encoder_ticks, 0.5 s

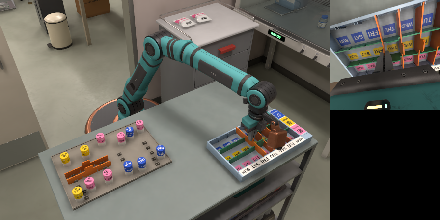R joints -6 24 70 0 86 12, 892 87 944, -1 0 -100, 11 99 0, 2. Base. Camera 1380 -734 1869, -60 46 -65, 62 79 -2
1980,2321,2844,2049,3028,2189,2,0,0,2048

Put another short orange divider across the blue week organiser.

1980,2319,2859,2047,3010,2190,20,0,0,2048
